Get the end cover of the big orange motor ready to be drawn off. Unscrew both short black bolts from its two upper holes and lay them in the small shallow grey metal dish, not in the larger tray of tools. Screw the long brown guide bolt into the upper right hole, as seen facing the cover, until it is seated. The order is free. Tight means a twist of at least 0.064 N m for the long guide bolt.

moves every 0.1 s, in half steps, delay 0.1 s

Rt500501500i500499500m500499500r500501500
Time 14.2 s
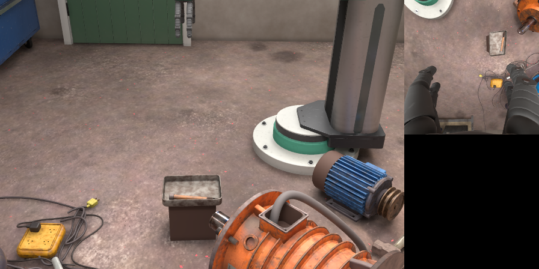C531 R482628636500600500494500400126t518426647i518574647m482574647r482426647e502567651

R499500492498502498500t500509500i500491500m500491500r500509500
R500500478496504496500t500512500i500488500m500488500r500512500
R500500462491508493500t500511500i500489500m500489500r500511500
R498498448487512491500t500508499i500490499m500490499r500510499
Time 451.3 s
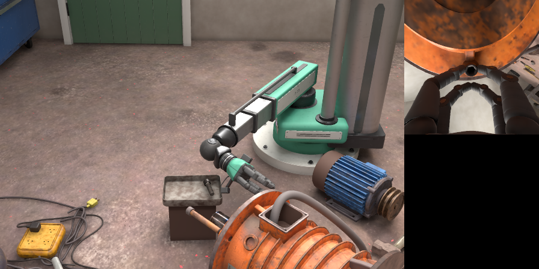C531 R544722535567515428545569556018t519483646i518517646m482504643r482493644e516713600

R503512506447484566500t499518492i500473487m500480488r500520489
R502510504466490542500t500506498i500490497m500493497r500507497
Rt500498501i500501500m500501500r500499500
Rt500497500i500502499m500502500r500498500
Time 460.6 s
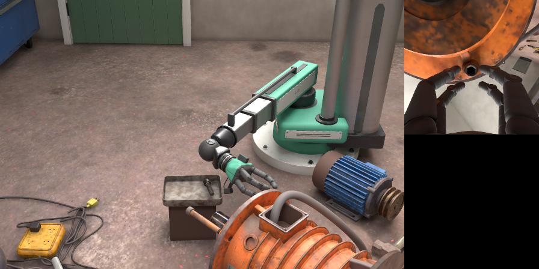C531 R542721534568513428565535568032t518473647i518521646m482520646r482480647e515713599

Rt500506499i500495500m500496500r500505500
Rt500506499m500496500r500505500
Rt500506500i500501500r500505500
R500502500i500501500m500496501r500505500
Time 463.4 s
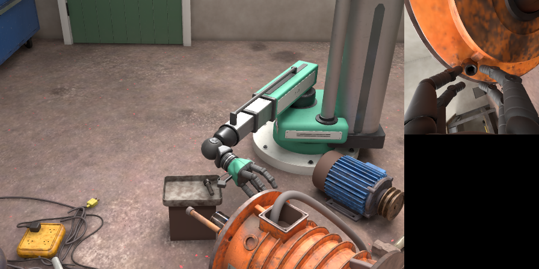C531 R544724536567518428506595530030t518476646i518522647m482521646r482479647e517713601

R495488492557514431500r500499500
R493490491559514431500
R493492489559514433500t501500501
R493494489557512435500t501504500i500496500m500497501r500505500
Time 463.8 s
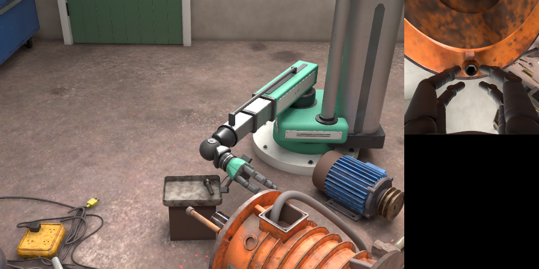C531 R543722535568515428552560561033t518473647i518522647m482522646r482478647e516713600

R497496492536508460500t501507499i500495500m500496500
Rt500507499i500495500m500495500r500505500
R500502500t500507499i500495500m500495500r500505500
Rt500505500i500499500m500495500r500506500
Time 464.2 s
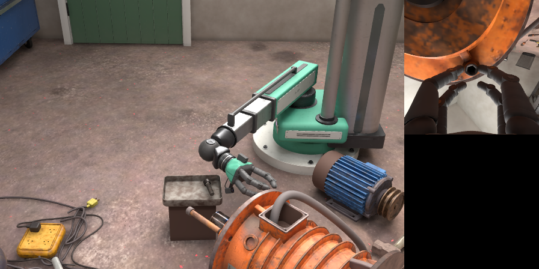C531 R542721534568513428567531568023t519480647i518518647m482518646r482482647e515713599

Rt500505500m500495500
Rt500499500m500495500r500506500
Rt500505498i500491497m500494498r500506498
Rt500514494i500477491m500482492r500518492
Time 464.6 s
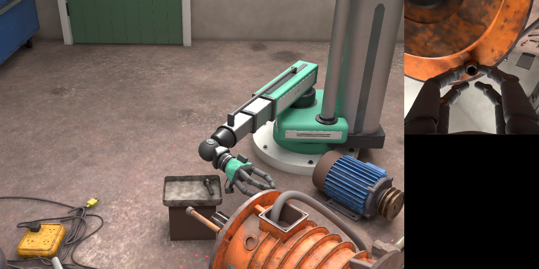C531 R542721534568513428566531568021t519482647i518519647m482512647r482488647e515713599

Rt500523489i500467483m500472484r500528483
R500500500496498504500t500519491i500472486m500481489r500520488
R502504504475494529500t500520491i500471485m500481489r500519488
R507506507452490556500t500522490i500468483m500479487r500522487
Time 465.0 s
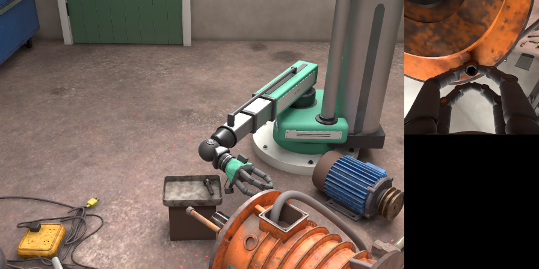C531 R543721534568513428564537567017t519484646i518517647m482505643r482495644e515713598

R507508509443488567500t499524488i500465480m500476485r500525484
R507510509441486569500
R505512508442484571500
R503514506447484566500t500518492i500472486m500482489r500519489
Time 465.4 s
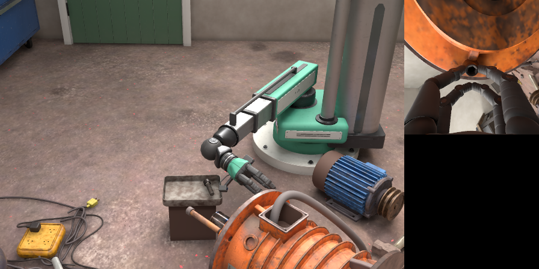C531 R544723535567516428527585545016t519485646i518517647m482505643r482495643e517713600

R502510504468490542500t500506498i500490496m500493497r500507497
R500506502490496515500t500499500i500500499m500501500r500499500
Rt500497500i500502499m500502500r500498500
Rt500497500i500503500m500503500r500497500
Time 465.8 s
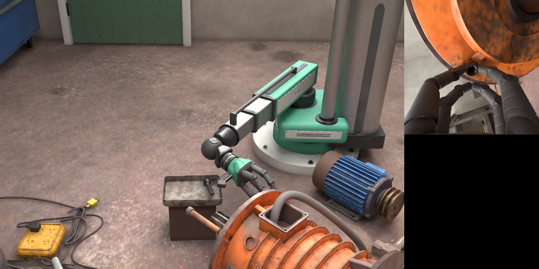C531 R544724536567519428502596527020t519482646i518518647m482507644r482494644e517713601

Rt500496500i500503500m500504500r500496500
R502500500500500500500t499495501i500504500m500511502r500489502
Rt499494501i500502500m500511502r500488502
Rt499494501m500510502r500490502
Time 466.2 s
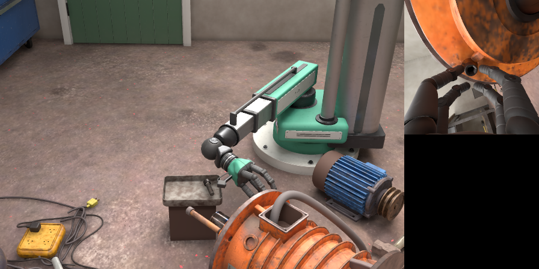C531 R544725536567519428502596527027t519479646i518522647m482513645r482487645e517713601

Rt499493501r500494501
Rm500504501
Rt500494502r500498501
hold
Rr500499500
Rt501494502
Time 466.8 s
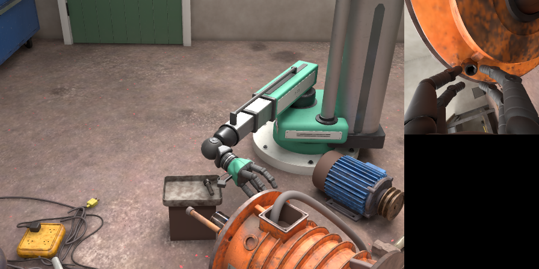C531 R544725536567519428502596527030t518476646i518522647m482522646r482478647e517713601

hold
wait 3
R499494494525506471500
R497490494550512440500
R495490492559514431500
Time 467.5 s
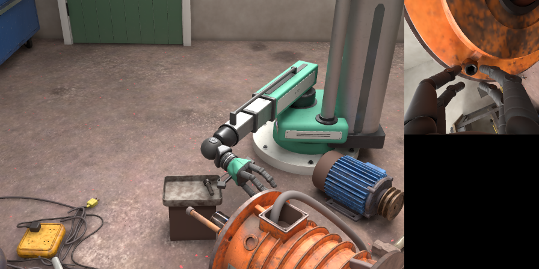C531 R544724536567517428518591538032t519474647i518522647m482522646r482478646e517713601

R495490491559514431500
R495492489561514431500t500499500
R495494489555512437500t500505499i500495499m500496500r500504500
R497496492534508462500t500507499i500495500
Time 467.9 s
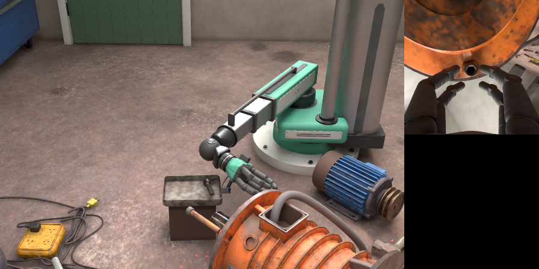C531 R543722534568514428561545566035t519471648i518522647m482522646r482478646e515713599

R498498496513502487500t500507499i500495500m500496500r500504500
Rt500506499i500495500m500496500r500504500
R500502500t500506500i500499500m500496500r500504500
Rt500505500i500500499m500496500r500504500
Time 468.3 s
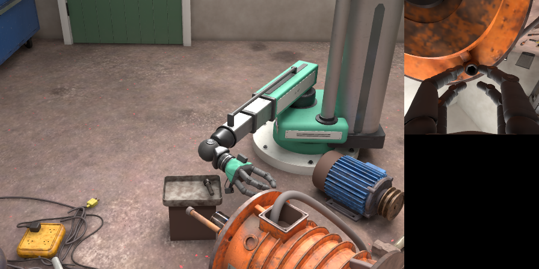C531 R542721534568513428566531568023t519479646i518518647m482517646r482482646e515713598

Rt500505500m500496500r500504500
Rt500499499m500496500r500504500
Rt500499500m500496500r500505500
Rt500506498i500493498m500494498r500506498
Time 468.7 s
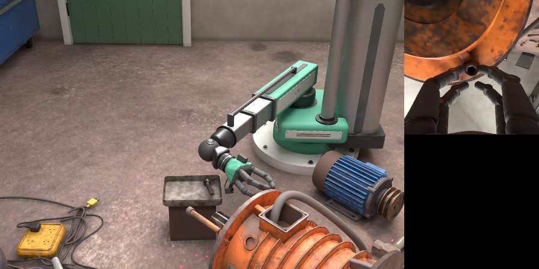C531 R542721534568513428566531568022t519481647i518519646m482513646r482487646e515713598

Rt500516495i500480493m500483492r500517492
Rt500520492i500474489m500478488r500521488
R500500500496500504500t500512495i500484494m500491495r500509495
R504504504475494529500t500513495i500483493m500491495r500509495
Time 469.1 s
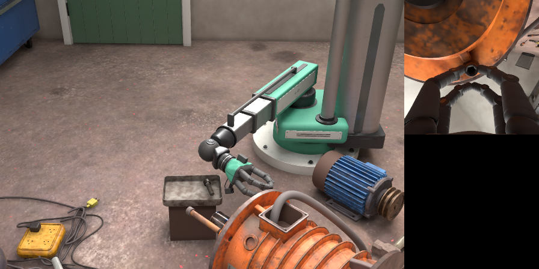C531 R542721534568513428566532568017t519484646i518517646m482505643r482494643e515713598

R507506507452490556500t499515494i500479491m500488494r500512494
R507508509441488567500t499518492i500476489m500484492r500516492
R509508509441486569500t499520491i500473487m500481490r500519490
R509508511441484569500t499522489i500471485m500479487r500522487
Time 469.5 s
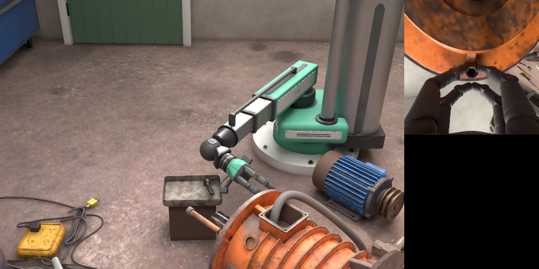C531 R543723535567516427539575553016t520484646i518516646m482505643r482494643e516713600

R507508511445484565500t499517492i500477489m500482490r500518490
R507506509466488540500t499506498i500492497m500494497r500506497
Rt500499500i500501500m500501500r500499500
Rt499497500i500502500m500502500r500498500
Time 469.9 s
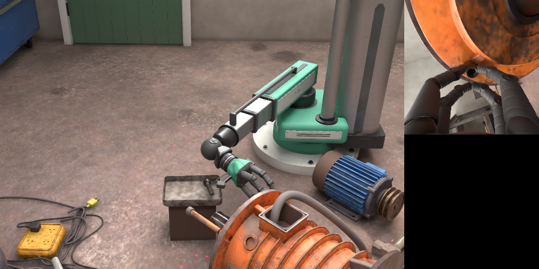C531 R543724535567519428503596527017t520484646i518517646m482505643r482494643e517713600

Rt499497500i500503500m500503500r500497500
Rt499496500i500503500m500504500r500496500
Rt499495500i500505500m500511502r500490502
R502500498500500500500i500504500m500512502r500489502
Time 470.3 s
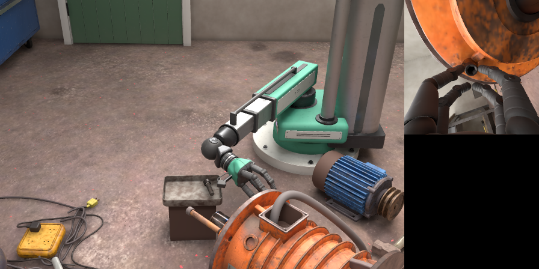C531 R544724536567519428502596527024t520480646i518520646m482509644r482490644e517713601

Rt499495501i500501500m500510502r500490502
Rt499495501m500506501
R500500498506500495500m500504501r500496501
R500494498525506471500t499495502
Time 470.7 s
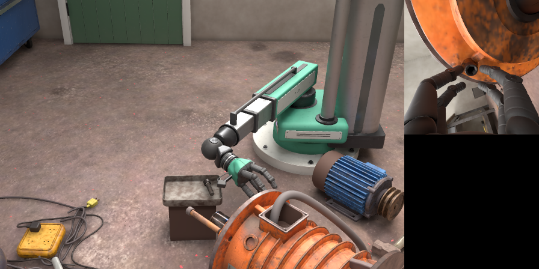C531 R544724536567519428503596527029t518478646i518522646m482520646r482480646e517713601

R498490496546512445500t499495502
R495488492557514433500t500496502
R493490491559514431500
R493492489561514431500
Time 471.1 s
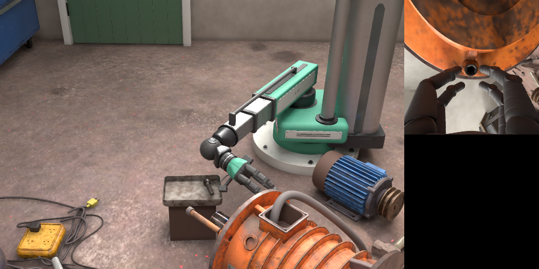C531 R543722535568515428542572555032t517474647i518522646m482522646r482478646e516713600

R495494489557512437500t501505499i500497500m500497500r500503500
R497496492534508462500t501507499i500496500m500496500r500504500
R500498498513502487500t500507499i500496500
Rt500506499i500496500m500496500r500504500
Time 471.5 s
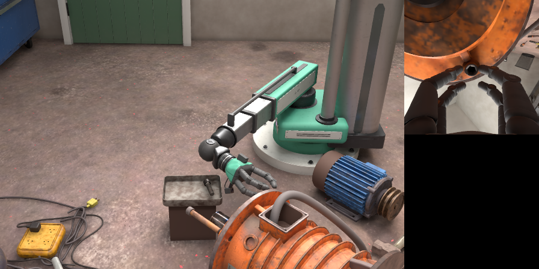C531 R542721534568513428566532568025t519478647i518519646m482519646r482481646e515713599

Rt500505500i500496500m500496500r500504500
Rt500505500i500501500m500496500
Rt500499500i500501500m500496500r500504500
Rm500496501r500504501
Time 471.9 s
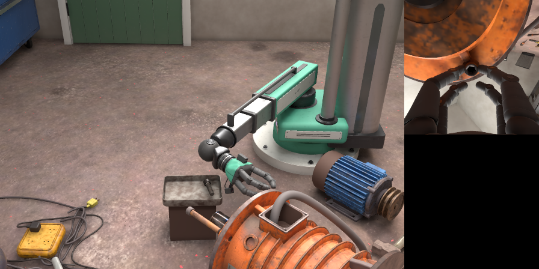C531 R542721534568513428566531568021t518482647i518519647m482515646r482484646e515713598

Rm500496501
Rm500496500r500504500
Rt500509498i500489497m500491496r500509496
Rt500516494i500478491m500482490r500519490
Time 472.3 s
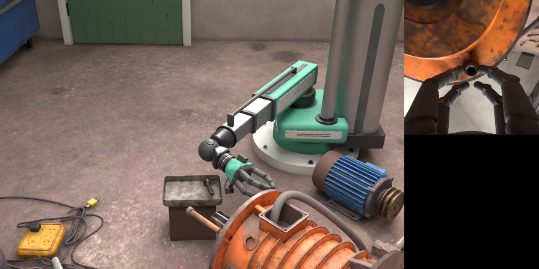C531 R542721534568513428566531568023t518480647i518519647m482511647r482488647e515713598

Rt500520492i500474488m500478488r500522488
R500500500t500516494i500479491m500486493r500514493
R500500500496500504500t500518492i500476489m500483491r500516491
R502502504475496529500t501520491i500473487m500481489r500519489
R507506509452490554500t501522490i500469484m500477486r500522487
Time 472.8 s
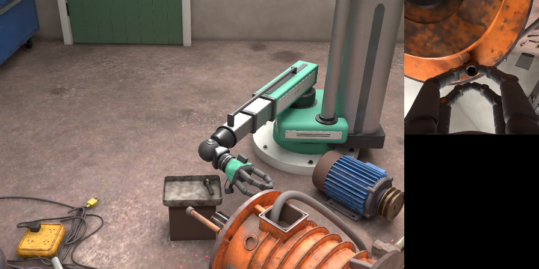C531 R542721534568513428566533568017t518483646i518517646m482505644r482494643e515713598

R507508509443486567500t500521490
R507510509441486569500
R505512508441484569500t498523488i500467481m500475484r500525484
R505512508447484564500t499518492i500474488m500481489r500519489
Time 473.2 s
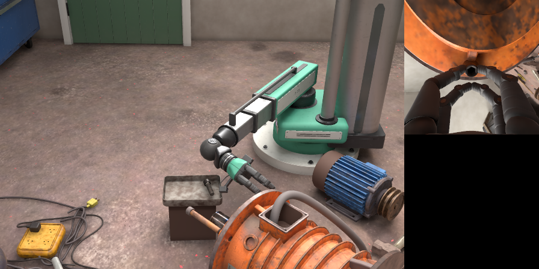C531 R544723535567516428533581549016t520484646i518516646m482505643r482494643e517713600

R503508506466490540500t500506498i500491497m500493497r500507497
R502504504488496515500t500499500i500500499m500501500r500499500
Rt500497500i500501499m500502500r500498500
Rt499496500i500502499m500503500r500497500
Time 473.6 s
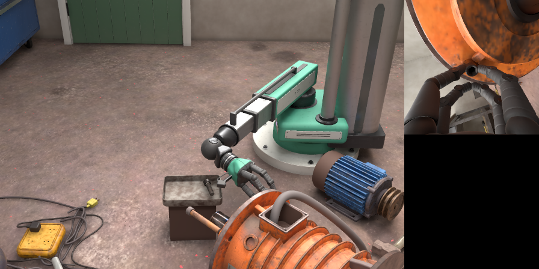C531 R544724536567518428502596527018t520484646i518517647m482506644r482494644e517713601

R502502500t500496500i500503500m500504500r500496500
Rt499495500i500505500m500511501r500490501
Rt499494501i500503500m500512502r500489502
Rt498494501m500511502r500490502
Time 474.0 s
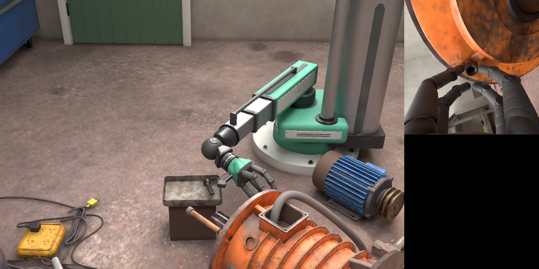C531 R544725536567519428502596527025t520479645i518520646m482510644r482489644e517713601

Rt499494502r500494502
R500498498504500496500r500496501
R496494500525506471500t499495502m500502501
R492490501546512445500
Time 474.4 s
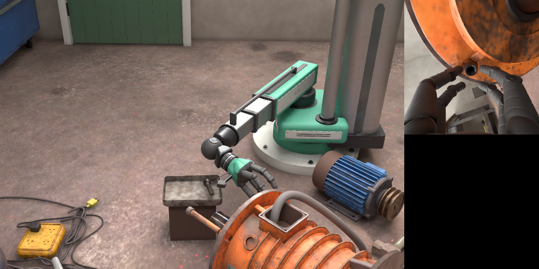C531 R544724536567519428503596528030t518476646i518522646m482521646r482479646e517713601

R492490497557516433500t500499500
R491490493559514431500t501504499
R495490491559514431500t501505499
R497494488555512437500t501505499i500497500m500496500r500504500
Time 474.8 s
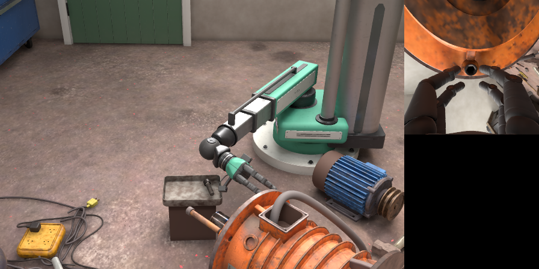C531 R542722536568515428547566558033t518473647i518522646m482522647r482478646e515713600

R499498490536506460500t500505500i500496500m500495500
R500498496t500505500m500495500r500504500
R500500500i500496501m500495500r500504501
Rt500505500i500496501m500495500r500504501
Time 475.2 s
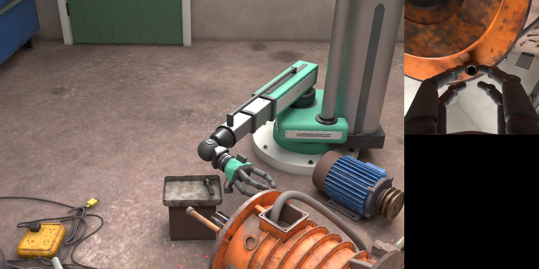C531 R542721534568513428566531568023t518480647i518519646m482518647r482481646e514713599

Rt500505500i500496500m500495500r500504500
Rt500502500i500500499m500495500r500505500
Ri500497499m500498500r500503500
Rt500510496i500484494m500487494r500513495
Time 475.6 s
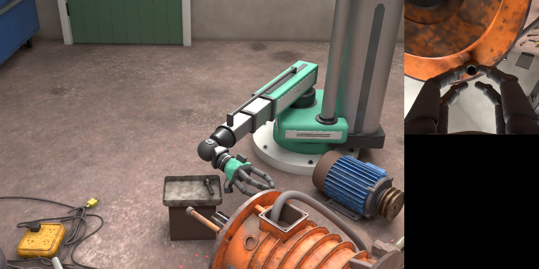C531 R542721534568513428566531568019t518483647i518518647m482513647r482486647e514713599

Rt500519491i500471487m500476487r500524487
R502502500494500505500t500526487i500464480m500469480r500531480
R504504504470494534500m500475484r500525484
R507506509443488567500
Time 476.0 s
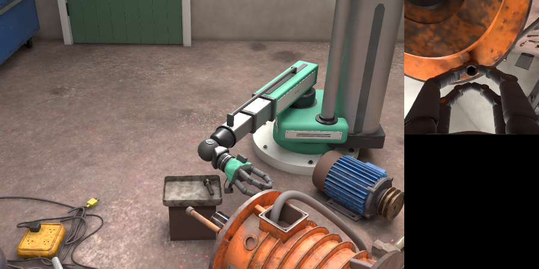C531 R542721534568513428566533568016t519484646i518516646m482504643r482494643e515713599

R509510511432484580500r500525485
R507514509429482584500i500465480
R503516508429480584500
R501518506431480584500
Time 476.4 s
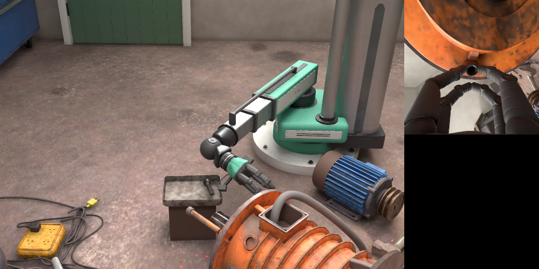C531 R544723536567517428524587543015t519485646i518516647m482504643r482494643e516713601

R498518504431478584500
R496520500431476584500t499523489i500463479
R492518499431474584500
R490516497436476578500t499517492i500471485m500481489r500519489
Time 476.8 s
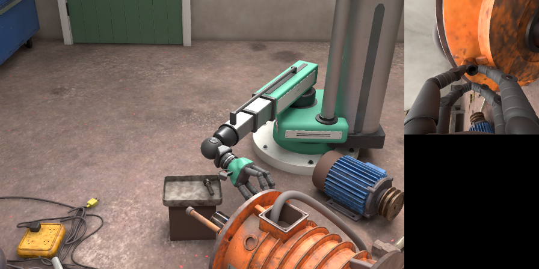C531 R543726537567522429461592492015t519486645i518517647m482504643r482494643e517713601

R493510495461484549500t500506498i500490496m500493497r500507497
Rt500500499i500501500m500501500r500499500
Rt500499500i500503500m500502500r500498500
Rt499498500i500504500m500503500r500497500
